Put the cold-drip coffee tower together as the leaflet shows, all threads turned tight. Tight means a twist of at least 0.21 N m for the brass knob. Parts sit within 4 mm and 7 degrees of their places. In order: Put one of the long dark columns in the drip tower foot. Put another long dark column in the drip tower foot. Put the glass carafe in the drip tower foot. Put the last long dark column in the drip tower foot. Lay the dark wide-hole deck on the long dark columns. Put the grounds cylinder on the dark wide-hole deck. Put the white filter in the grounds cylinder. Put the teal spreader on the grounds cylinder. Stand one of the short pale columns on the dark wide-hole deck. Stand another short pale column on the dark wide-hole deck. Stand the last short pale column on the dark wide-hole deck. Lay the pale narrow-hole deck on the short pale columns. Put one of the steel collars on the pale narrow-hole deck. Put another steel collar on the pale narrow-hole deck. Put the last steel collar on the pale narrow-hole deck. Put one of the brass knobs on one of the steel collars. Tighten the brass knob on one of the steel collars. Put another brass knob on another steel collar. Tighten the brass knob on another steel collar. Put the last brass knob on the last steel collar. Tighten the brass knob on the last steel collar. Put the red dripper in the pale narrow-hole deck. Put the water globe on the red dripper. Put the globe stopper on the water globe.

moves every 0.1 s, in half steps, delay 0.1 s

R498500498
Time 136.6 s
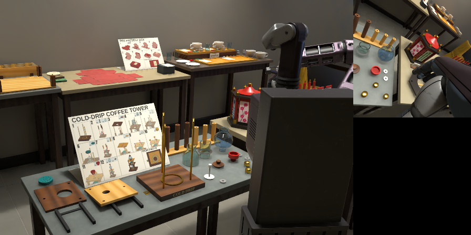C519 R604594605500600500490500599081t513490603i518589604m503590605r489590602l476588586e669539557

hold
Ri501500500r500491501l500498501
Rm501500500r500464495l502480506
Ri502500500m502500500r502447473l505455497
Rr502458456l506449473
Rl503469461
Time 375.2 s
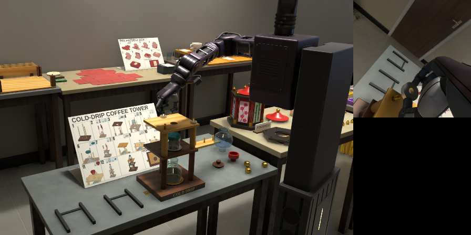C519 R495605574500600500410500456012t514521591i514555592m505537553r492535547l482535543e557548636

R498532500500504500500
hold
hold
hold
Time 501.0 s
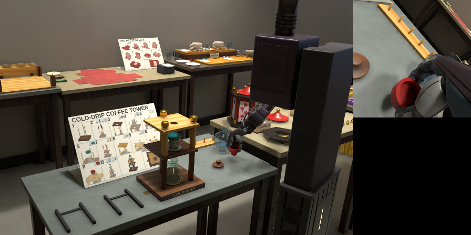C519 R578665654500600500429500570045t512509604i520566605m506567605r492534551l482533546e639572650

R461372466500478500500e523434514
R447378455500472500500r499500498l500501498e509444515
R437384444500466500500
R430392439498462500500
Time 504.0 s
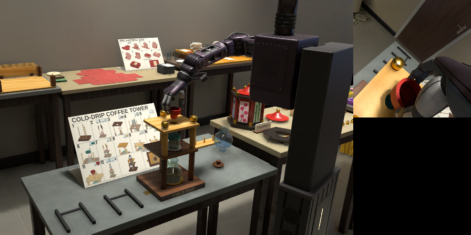C519 R505606591500600500418500443045t512509604i520566605m506567605r492535547l482535543e572548648

R501512496
R501510496
R501510496
R501510496
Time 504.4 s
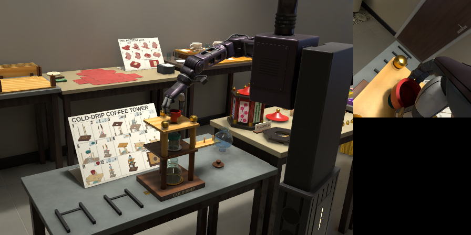C519 R505608591500600500418500443045t512509604i520566605m506567605r492535547l482535543e572549648

R502512498
R500512498
R500512498
R499510496
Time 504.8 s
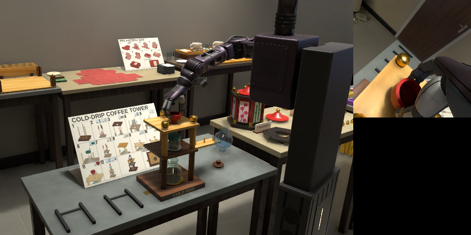C519 R505611591500600500418500443045t512509604i520566605m506567605r492535547l482535543e572551648

R501510496
R502510498
R500512498
R500512498
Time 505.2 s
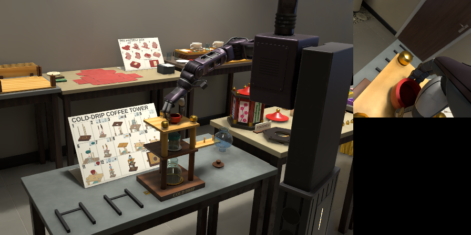C519 R505613591500600500418500443045t512509604i520566605m506567605r492535547l482535543e572553648

R500510498t502516498m499493499r500501500
R502510498
R501510496
hold
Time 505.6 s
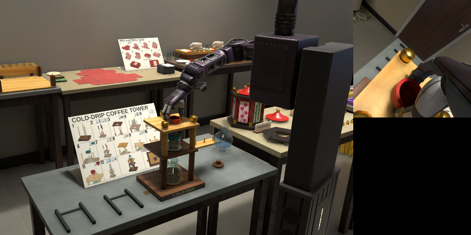C519 R505615591500600500418500443045t513509604i520567605m505567605r492536547l482535543e572554648

R500502498
R500500498
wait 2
R500500498500502500500t500508500i500495500m500497500
R500500498500504500500t500501500i500500501m500499500
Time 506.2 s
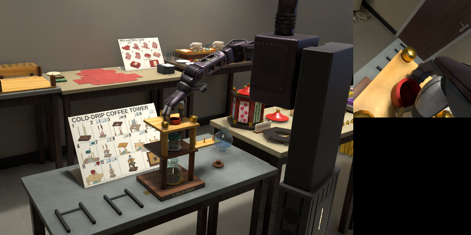C519 R505616591500600500418500443045t513509604i520567605m505567605r492536547l482535543e572555647

Rt500498500i500502500m500502500
Rt500496500i500504500m500504500
Rt500490500i500511499m500511500r500500501l500500501
Rt500488500i500514500m500513500r500497503l500500503
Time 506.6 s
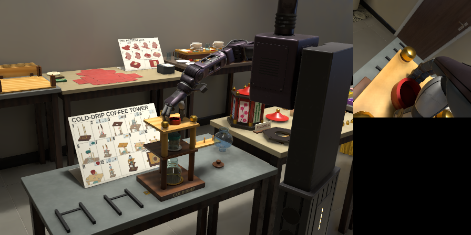C519 R505616591500600500417500444052t513506605i520570606m505571606r492536547l482535543e572555648

Rt500492500i500510500r500498505l500499503
Rr500499503l501498505
R501500496t500501500r500500502
Rt500501500r500500502
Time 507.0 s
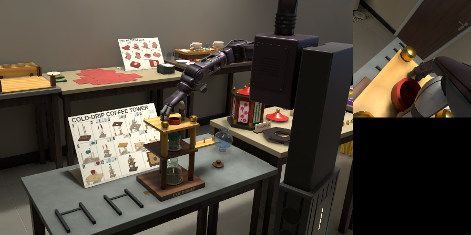C519 R505616591500600500417500444074t513496605i520582606m505582606r492534551l482533548e572555648

R501500496
Rr500500502l500500501
Rr500500502
hold
Rr500500502
R502486498t500503501m500499500r500500501
R502460498t500508501i499497500m500496500r500500499l500500499
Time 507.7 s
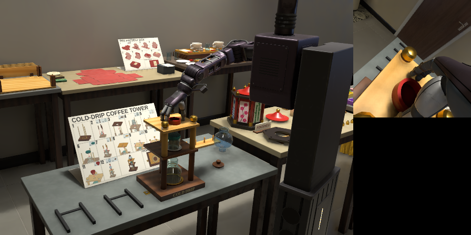C519 R506616591500600500417500444073t513497605i520582606m505582606r492534555l482533550e572555648

R510444510500506500500t500502500i499500500m500499500r499500500l500500501
R524442532500516500500t500506500i500498500m500497500r500500499l500500499
R544458561500530500500t500495499i500501500m501502500r500500501l500500501e566472537
R560478587500542500500e591484543
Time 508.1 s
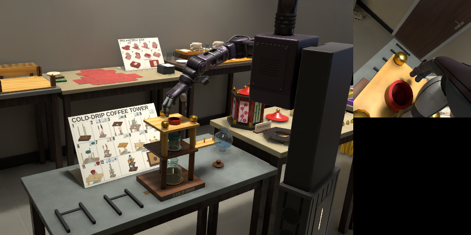C519 R508607593500600500414500448066t513502605i520581606m505580606r491534555l482533550e576550650

R571502599500548500500e607502540
R574518605500552500500
R571528603500550500500
R571534599502550498500
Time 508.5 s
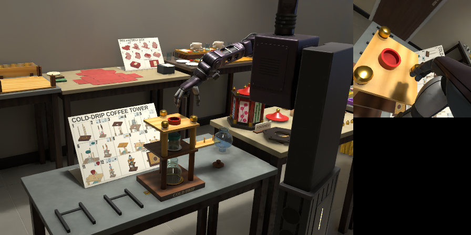C519 R523606616499600499401499483072t513497605i520582606m506582606r492534556l482533550e602551659

R571538599502550498500
R569542599502548500500
R569544599500548500500e588510492
R568546597500548500500e579506490
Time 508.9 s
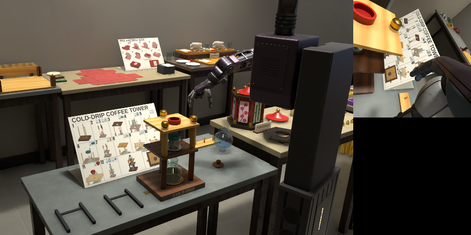C519 R537615637499600500401499517072t513497605i520582606m506582606r492534556l482533550e622554659

R566550598500548500500e569506488
R566554596502546498500
R564556594502546498500
R564558594502546500500
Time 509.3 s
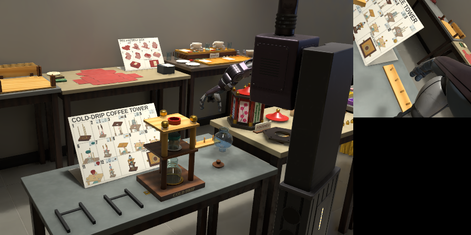C519 R551625657500600500413500549072t513497605i520582606m506582606r492534556l482533550e634556657

R563562592500544500500
R563564590500544500500
R555566581502540500500
R544562565502534500500
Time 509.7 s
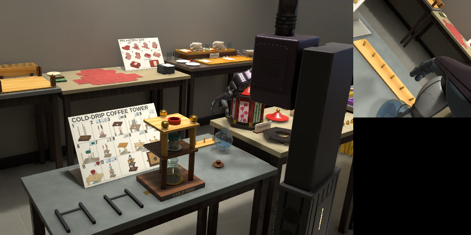C519 R564638676500600499432500573072t513497605i520582606m506582606r492534556l482533550e638560655

R531556545502522500500
R514548522502512500500e482518501
R505534505
R498514498
